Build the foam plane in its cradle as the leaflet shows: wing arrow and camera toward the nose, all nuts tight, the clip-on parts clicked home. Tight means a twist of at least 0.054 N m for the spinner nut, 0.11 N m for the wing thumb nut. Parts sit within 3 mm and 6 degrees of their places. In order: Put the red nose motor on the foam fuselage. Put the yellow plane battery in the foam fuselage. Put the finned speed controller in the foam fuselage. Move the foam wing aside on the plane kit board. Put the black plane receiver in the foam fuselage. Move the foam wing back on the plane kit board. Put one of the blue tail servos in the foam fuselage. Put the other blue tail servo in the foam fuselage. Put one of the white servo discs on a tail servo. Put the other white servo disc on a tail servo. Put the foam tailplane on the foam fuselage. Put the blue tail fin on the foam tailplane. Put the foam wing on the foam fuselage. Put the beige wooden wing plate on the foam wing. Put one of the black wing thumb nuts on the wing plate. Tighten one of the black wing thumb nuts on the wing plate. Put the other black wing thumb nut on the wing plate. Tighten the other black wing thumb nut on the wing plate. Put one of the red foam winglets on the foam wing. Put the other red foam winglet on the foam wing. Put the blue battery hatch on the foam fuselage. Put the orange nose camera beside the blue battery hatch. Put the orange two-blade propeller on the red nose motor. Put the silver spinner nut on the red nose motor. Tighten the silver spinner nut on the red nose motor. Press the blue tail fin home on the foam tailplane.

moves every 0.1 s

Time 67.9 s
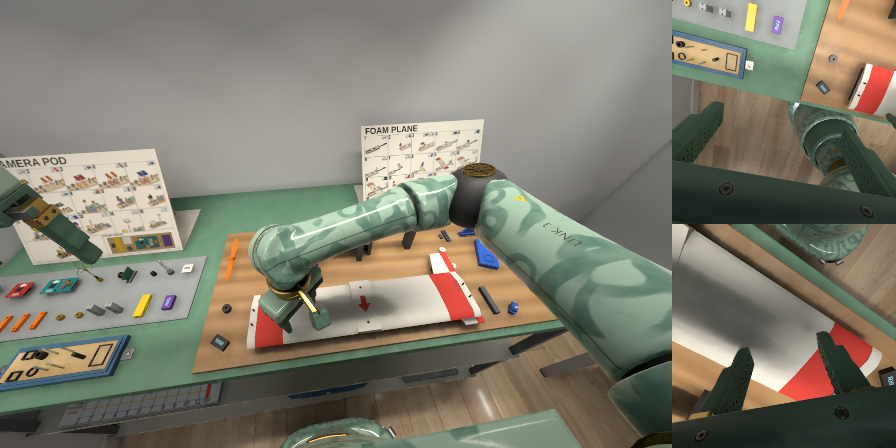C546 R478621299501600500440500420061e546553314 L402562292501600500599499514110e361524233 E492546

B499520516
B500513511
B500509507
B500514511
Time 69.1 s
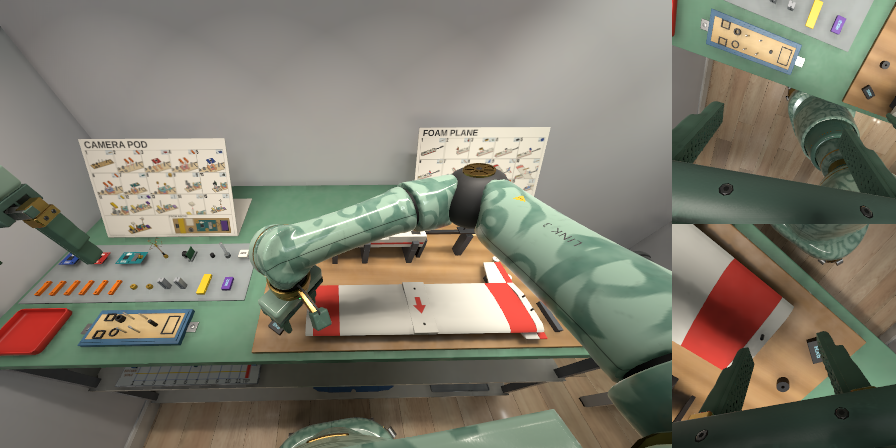C546 R479621299501600500440501420061e549553315 L402563292502600500599498514110e364524234 E492546

B501510508
B502516513
B502521516
B501516512
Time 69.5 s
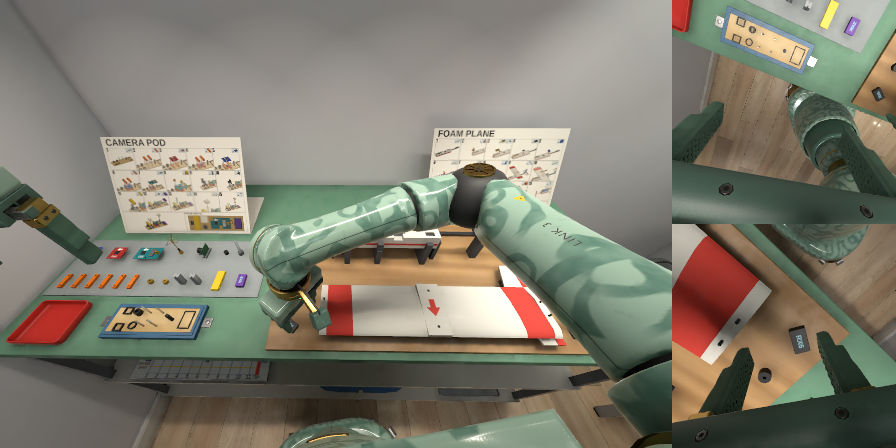C546 R479621299501600500440500420061e547553314 L402562292501600500599499514110e362524233 E492546

hold
hold
hold
hold
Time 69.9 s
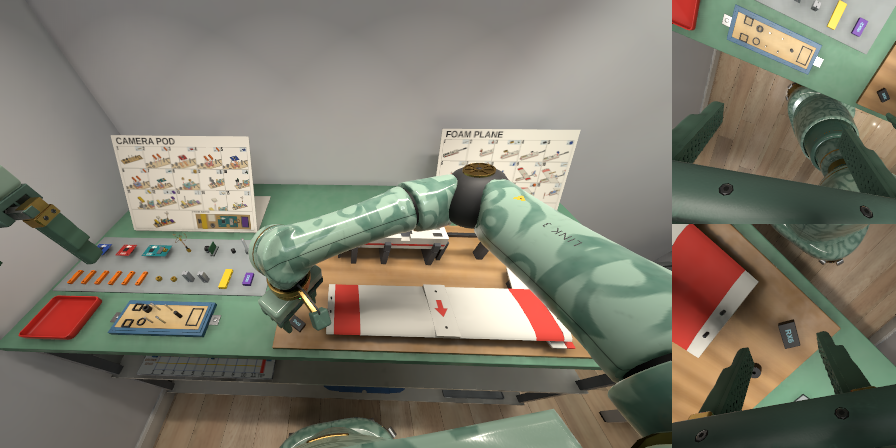C546 R478621299501600500440500420061e546553315 L402562292501600500599499514110e361524233 E492546

hold
hold
hold
hold
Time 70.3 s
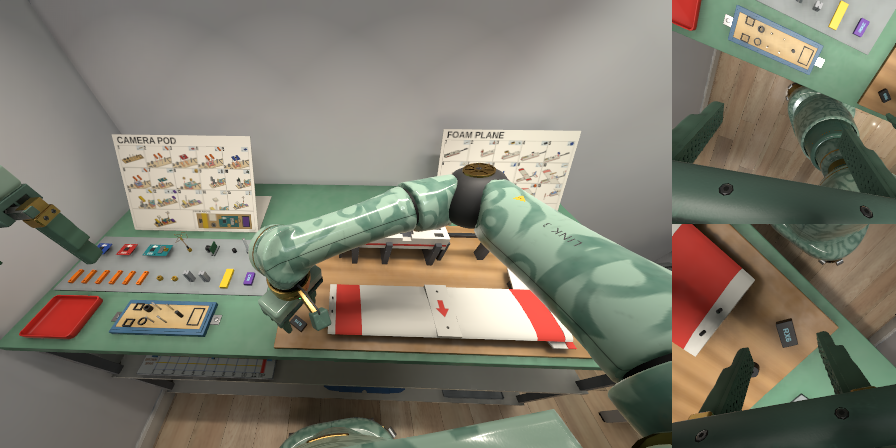C546 R478621299501600500440500420061e547553315 L402562292501600500599499514110e362524233 E492546

hold
R500504499500500500475
R500509500
R500514500
